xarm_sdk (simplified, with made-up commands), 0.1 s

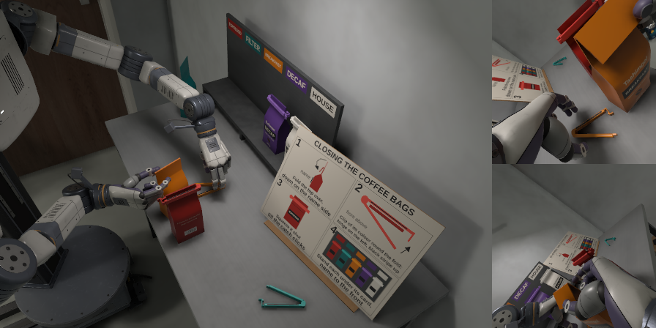R 495 -77 165, 69 72 9, 72 -69 0, 21, tips 14 22 125, 15 72 125, 7 44 74, -10 40 66, -21 39 59. L 618 27 53, 0 0 -100, -51 86 0, 60, tips 15 -9 124, 24 -84 125, 6 -84 125, -10 -41 66, -21 -39 60. Base. Camera 745 -743 891, -2 71 -71, 100 4 1
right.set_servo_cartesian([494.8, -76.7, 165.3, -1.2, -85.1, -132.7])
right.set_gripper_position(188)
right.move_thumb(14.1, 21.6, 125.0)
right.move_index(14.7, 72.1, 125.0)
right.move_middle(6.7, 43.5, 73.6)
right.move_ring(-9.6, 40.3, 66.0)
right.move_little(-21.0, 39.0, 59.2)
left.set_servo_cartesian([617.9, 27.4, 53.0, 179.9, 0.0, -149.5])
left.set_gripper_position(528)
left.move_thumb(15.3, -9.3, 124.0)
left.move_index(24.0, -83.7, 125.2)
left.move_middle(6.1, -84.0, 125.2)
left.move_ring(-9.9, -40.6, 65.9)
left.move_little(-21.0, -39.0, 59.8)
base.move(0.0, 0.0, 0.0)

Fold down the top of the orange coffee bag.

right.set_servo_cartesian([491.4, -72.7, 164.3, -1.4, -85.1, -131.8])
right.set_gripper_position(158)
right.move_thumb(15.1, 23.4, 124.1)
right.move_index(14.7, 68.8, 124.9)
right.move_middle(6.6, 43.6, 73.8)
right.move_ring(-9.6, 40.3, 65.9)
right.move_little(-20.8, 38.9, 59.2)
left.set_servo_cartesian([617.9, 26.4, 32.0, 179.9, 0.0, -150.0])
left.set_gripper_position(436)
left.move_thumb(15.3, -15.3, 124.0)
left.move_index(24.0, -78.9, 125.1)
left.move_middle(6.1, -79.0, 125.1)
left.move_ring(-9.9, -40.3, 65.2)
left.move_little(-20.7, -39.1, 60.0)
base.move(-0.1, -0.2, 0.0)
